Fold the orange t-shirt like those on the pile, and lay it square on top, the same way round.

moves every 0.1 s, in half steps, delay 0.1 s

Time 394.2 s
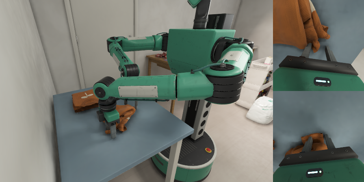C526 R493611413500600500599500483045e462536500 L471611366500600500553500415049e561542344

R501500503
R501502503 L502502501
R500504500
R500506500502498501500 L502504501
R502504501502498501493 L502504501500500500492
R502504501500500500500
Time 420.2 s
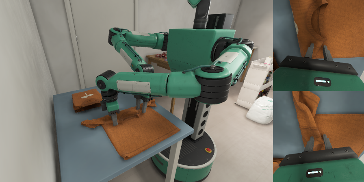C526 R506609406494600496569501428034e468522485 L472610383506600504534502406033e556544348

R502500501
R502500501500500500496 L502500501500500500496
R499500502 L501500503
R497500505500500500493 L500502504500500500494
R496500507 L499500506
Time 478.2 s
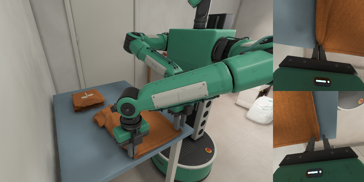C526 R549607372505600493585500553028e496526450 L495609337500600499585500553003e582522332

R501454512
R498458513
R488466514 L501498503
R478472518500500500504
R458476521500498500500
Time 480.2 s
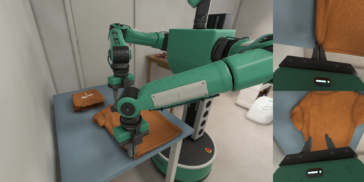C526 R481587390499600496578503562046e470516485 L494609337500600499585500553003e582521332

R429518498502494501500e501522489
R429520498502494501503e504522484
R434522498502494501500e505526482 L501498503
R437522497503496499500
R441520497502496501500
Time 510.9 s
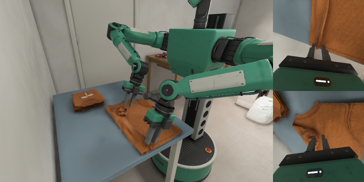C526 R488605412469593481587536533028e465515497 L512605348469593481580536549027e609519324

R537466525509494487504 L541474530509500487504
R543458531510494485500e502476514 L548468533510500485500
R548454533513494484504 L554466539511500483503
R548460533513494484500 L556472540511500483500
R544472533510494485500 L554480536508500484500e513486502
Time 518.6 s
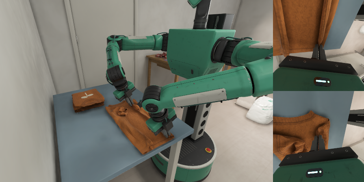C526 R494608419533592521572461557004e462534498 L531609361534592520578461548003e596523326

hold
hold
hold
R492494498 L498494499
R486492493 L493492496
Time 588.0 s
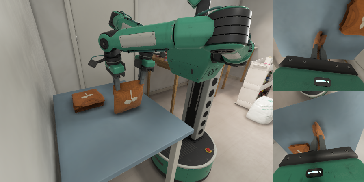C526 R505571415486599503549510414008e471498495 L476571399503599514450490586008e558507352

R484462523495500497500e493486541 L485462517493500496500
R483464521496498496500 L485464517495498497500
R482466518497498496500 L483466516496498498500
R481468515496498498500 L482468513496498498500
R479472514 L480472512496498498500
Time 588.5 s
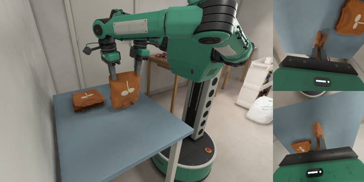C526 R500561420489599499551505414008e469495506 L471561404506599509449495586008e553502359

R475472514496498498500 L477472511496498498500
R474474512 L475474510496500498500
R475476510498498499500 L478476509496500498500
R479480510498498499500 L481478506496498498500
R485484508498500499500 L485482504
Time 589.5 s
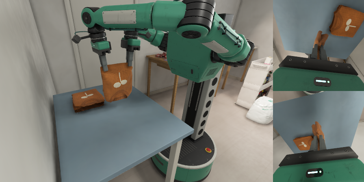C526 R490552425491599495552501415008e467495516 L462552407509599505448500585008e545499371

hold
R505498498 L504498497
hold
hold
hold
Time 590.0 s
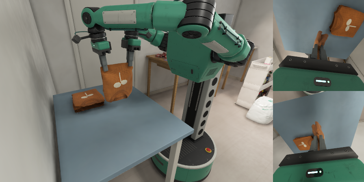C526 R491552424491599495552501415008e467495516 L462552407509599505448500585008e545499371

hold
hold
hold
hold
hold
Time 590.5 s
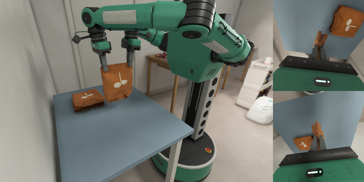C526 R491552424491599495552501415008e467495516 L462552407509599505448500585008e545499371

hold
hold
hold
R504498500 L504498500
R507498499 L507498499 B501499499
R511498496498498499500 L512498495e504494497 B502499498
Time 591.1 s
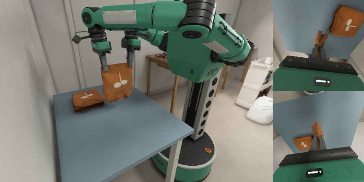C526 R491552424491599495552501415008e467495516 L462552407509599505448500585008e545499371

R513498493 L513498491498498499500 B503498496
R516498490500498500500 L517498488 B504497495
R521498490 L522498487500498500500 B505496494
R524498488500496500500 L526498484500496500500 B506495493
R528498485e507494477 L530498481 B507494491
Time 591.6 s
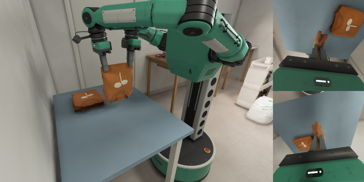C526 R491552424491599495552500415008e466494515 L463552407509599505448500585008e544497368

R530498484500496500500e508492475 L532498480500496500500 B508494490
R533498483500496500500 L535498480500496500500 B509494489
R537498480500494500500 L539498475500496500500 B509493489
R539498477500494500500 L543498472500496500500 B510492488
R540498478500494500500 L545498473500494500500 B511491487
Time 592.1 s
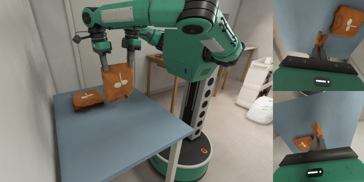C526 R491552424491599495553500415008e463492514 L463552407509599505448500585008e542495363

R543498477 L546498472498494499500 B512491485
R544498475498494499500 L547498470498494499500 B512491485
R547498474498494499500 L549498469500494500500 B512490485
R549498473500494500500e516492459 L553498466500494500500 B512490484
R549498473500494500500 L555498467500494500500 B513490483
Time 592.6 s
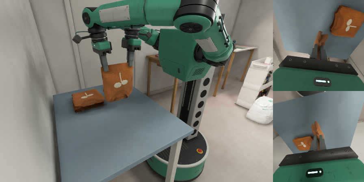C526 R491552424491599495552500415008e460491513 L463552407508600505448500585008e538494356

R549498473500492500500 L555496467500492500500 B514490483
R549500473500492500500 L553498466501492498500 B514489484
R549500473500494500500 L552500468499494497500 B513489484
R549498473498494499500 L554498469498494499500e547496468 B513489483
R551496474498494499500 L555496467500494500500 B513490483
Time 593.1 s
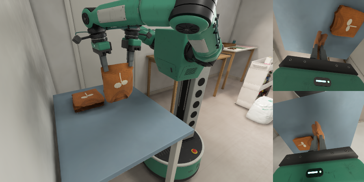C526 R491552424491599495553501415008e457489511 L463552407509599505448500585008e535494350

R549496473500494500500 L552496468500494500500 B513490484
R547498472500494500500 L550498467498494499500 B513490484
R547498474500494500500 L549498469498494499500 B513490484
R542498479498494499500e518496464 L547498472501494498500 B512491485
R542498479498494499500e519494467 L547498474500494500500 B511491486
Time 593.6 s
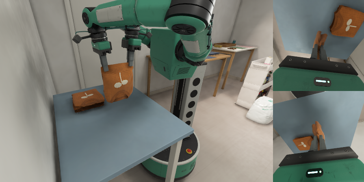C526 R491552424491599495552501415008e455489510 L462552407509600505448500585008e531495346

R542498479500494500500 L545496473498494499500 B511491487
R539498481500494500500 L541498476498496499500 B511492487
R533498483 L536498478500496500500 B510493488
R531498482498496499500 L533498479500496500500 B509493489
R532498485500496500500 L534496481500496500500 B508494490
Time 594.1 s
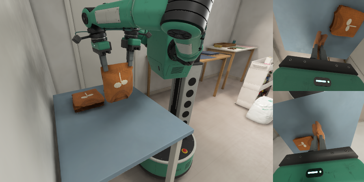C526 R491552424491600495552500414008e453487510 L462552407509599505448500585008e529497344

R528498489500496500500 L530496486498496499500 B507495491
R523498489500496500500 L524498488 B506495492
R519498489 L520500488500498500500e522502491 B505495494
R516498495 L518498491500498500500 B504497495
R514498498500498500500 L514496494 B503498496
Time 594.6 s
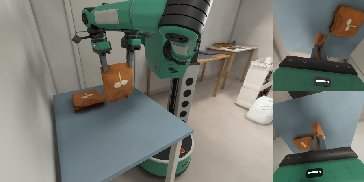C526 R491552424491600495552500415008e453487509 L462552407509599505448500585008e527499343

R510498498 L511498496 B502498497
R505498498
hold
L501496503500498500500
L502498501
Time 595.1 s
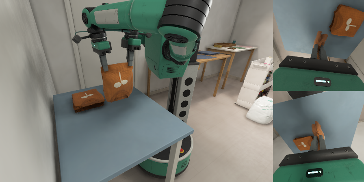C526 R491552424491600495552501415008e453487509 L462552407509599505448500586008e527499343

hold
hold
hold
hold
hold
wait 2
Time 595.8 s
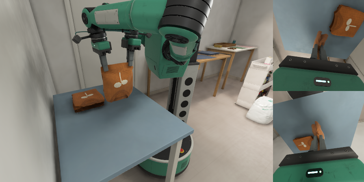C526 R491552424491600495552501415008e453487509 L462552407509599505448500585008e527500343

R491498496498500499500 L490498497496500500500
R480500490495500497500 L480498490494500499500
R471502487493500496500 L471500486492500498500
R465500485493500496500 L465500485491500500500
R465500480491498496500 L462498483489500499500
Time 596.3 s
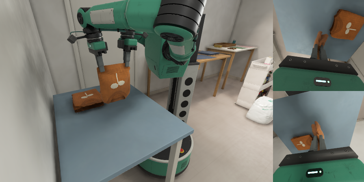C526 R486552421494599492552496415008e451489510 L457552404510600501448504585008e524499344

R463500479489498495500 L461498480487500498500
R461502480489500495500 L461500480487500498500
R460502482491500496500 L462500481487502498500
R466502483491500496500 L465500485487502498500e470488520
R471502486489500495500 L468500488487500498500e472488520
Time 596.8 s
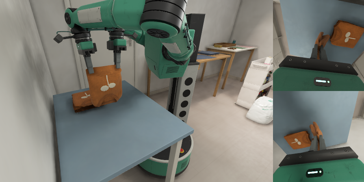C526 R476553415499599484553487416008e446496513 L446553399512599491449514585008e516497349

R473502491489500495500 L471500492489500499500e469490522
R473502495489500495500 L474502494487500498500
R472506497489498495500e485518517 L473504495487500498500
R474508498489498495500e484522519 L474506498488500496500
R473510500489500495500e483526521 L473508500487502495500
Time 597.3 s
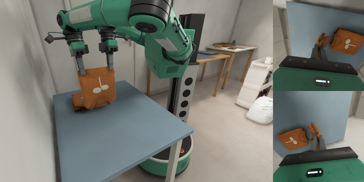C526 R468555413504597475552476418008e442501517 L438554396514597481449524583008e509494354

R474510503489500495500 L475510501487502495500
R473510504490500493500 L476510504487500495500
R478510504490500493500 L476510504488500496500
R479510503489500495500 L479510503488500496500
R480510504489500495500 L480510504490500497500
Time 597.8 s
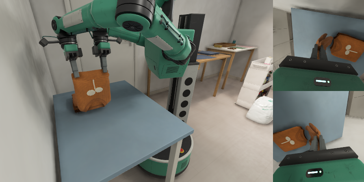C526 R461558413510593466550466421008e438508523 L431557396518594470451535580008e500494361

R482508504491498496500 L483508503490500497500
R485504504493498496500 L486504502493502496500
R494502504496500498500 L492500503
hold
L504498502
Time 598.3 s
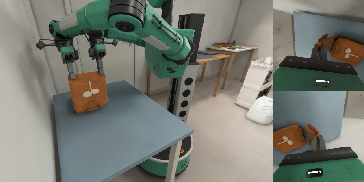C526 R457560413513591460550459423008e435513527 L427559397520591465452541578008e494494366

hold
hold
hold
R500496504 L500498504
R499496506
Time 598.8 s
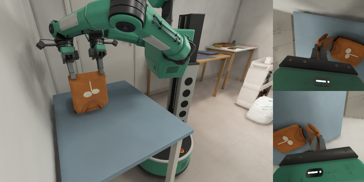C526 R457560413513591460550460423008e435513527 L427559397520591465452540578008e494494366

L500496504
R501498503
hold
hold
hold
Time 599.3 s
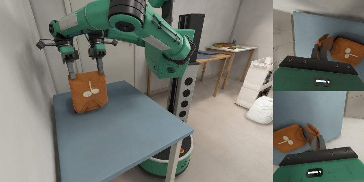C526 R456560413513591460550460423008e435513528 L427559397520591465452540578008e494494366

hold
hold
hold
hold
hold
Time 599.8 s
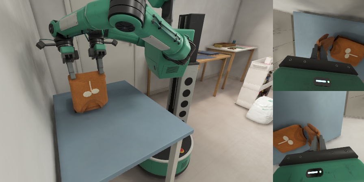C526 R456560413513591460550460423008e435513528 L427559397520591465452540578008e494494366

hold
hold
hold
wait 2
R499506506 L499506506498500499500
R497514510498500499500 L497516510
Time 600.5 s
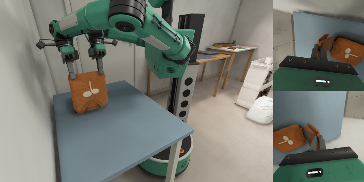C526 R456560413513591460550460423008e435513528 L427559397520591465452540578008e494494366

R495522513 L495522513496498500500
R495524515498500499500 L493522514
R494524517 L492522516
R494522517498500499500 L494522517498500499500
R494518517 L494520517
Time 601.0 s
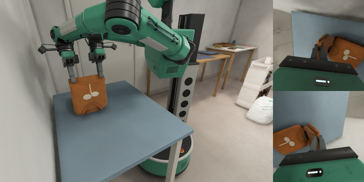C526 R455566416514590460549458424008e433517531 L425565400521591463452542577008e490496369

R493516519e495508513 L491516518
R492514521 L490512520
R491510522 L491510522
R488508523 L488508523
R487506527 L487506527
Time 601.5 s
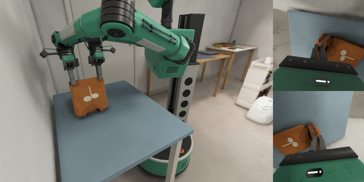C526 R452570421514590459549458424008e432519536 L422570404521590463452543576008e486499372

R485504530 L486504529
R485502530499500497500 L485502530498500499500
R485502530 L483502529
R486502529 L483502529
R487502527 L487500525498500499500
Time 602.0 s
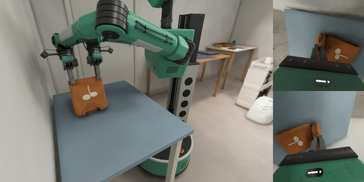C526 R447572428515590459549457424008e430522544 L418572411521590462452543576008e480500379

R491500522498500499500 L492500521
R495500513 L496500512
hold
hold
hold
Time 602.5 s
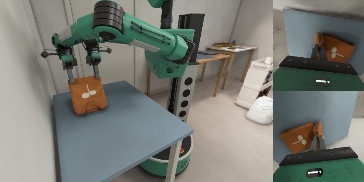C526 R445573432515589458548456424008e430523549 L415572416522590462452544576008e477501383

hold
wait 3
L503498499
hold
hold
hold
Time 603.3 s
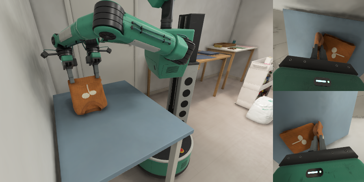C526 R445573432515589458549456424008e430523548 L416572415522590462452544576008e477501382

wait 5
R498498508 L497496510
R494496517e499498515 L492496516498500499500e485500526
R490496524497498501500e499502524 L488496523
R489496526e499504529 L489496526497502501500
R489498526498500499500 L488496528497502501500
R488498523498500499500 L487498525
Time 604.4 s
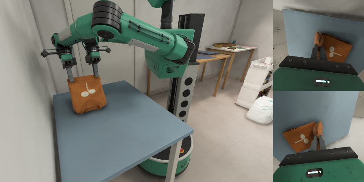C526 R443572436515589457549456425008e430523553 L413572420522589461453545576008e475501387

R487504525 L485504526498500499500
R487510527 L486510524
R487520527498500499500 L487518527498500499500
R487528527 L487526525498500499500
R487532525 L487532525
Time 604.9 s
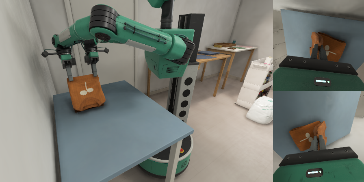C526 R439575443516588456549454426008e430526561 L409574426522589460453546575008e470503394

R488530523498500499500 L488530523498500499500
R489530521 L490530520
R489528521498500499500 L490528520496500500500
R491528518496500498500e503520521 L491530518
R491530518 L491528518496500498500
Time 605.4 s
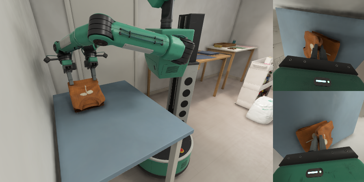C526 R435583449517588455549453426008e430532567 L405583432524588458453548574008e465510402

R492526516498500499500 L493524514
R496520512498498499500 L494520513496502498500
R499512506 L497510505
R501502503
hold
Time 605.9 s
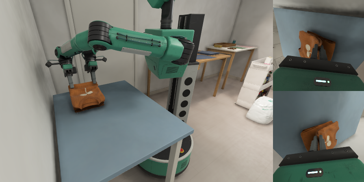C526 R433590452518586453548451428008e431536571 L403589436525586456455551573008e463515408

hold
hold
hold
R501498498 L503500499
R502498496 L504500497
hold
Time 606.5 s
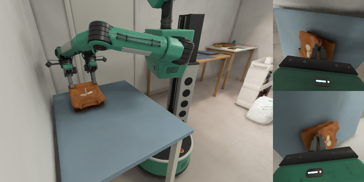C526 R432590452518586453549451428008e431536571 L403589436525586456455550573008e463515408

hold
hold
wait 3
R501508507499502497500 L499506506500498500500
R497516514 L495516515
R495522520 L493522519
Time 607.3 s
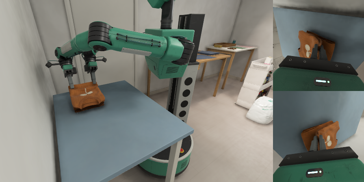C526 R432591453518586453547450427008e431537572 L403591437525586456454550573008e462515408

R495524518 L494522517502500501500
R500522513 L496520512
R500520509 L499518506
R500518504 L501516503
R500518504 L501516503
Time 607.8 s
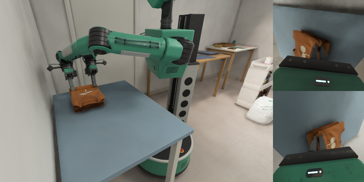C526 R431597457519586452547450428008e432541575 L401596440525587457454550574008e461520412

R501516503 L501516503
R501512503 L501512503
L502506501
hold
R503504499
hold
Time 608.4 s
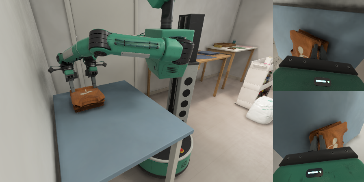C526 R431600457518586452547449428008e432543576 L401599441525587457454550573008e460522414

R504502500502500501503 L501502498500500500510
R502500501505500503500e497486492 L500502500504500502503
R499496502509500504510 L502498501507500504507
R498494504511500505500 L501494503510500507500
R499494506513500506507 L499494506512502508515
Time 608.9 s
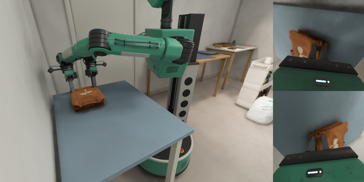C526 R430600458517588456548454426022e431540575 L401599441524588460453547575022e460522413

R498490508515502510500 L497492505515500510500
R496492509517502511506 L496492507517500511506
R496492509519500512500 L496490509519500512500
R496490509519500512507 L495492511519500512507
R496490509517502511500 L497492510519500512500
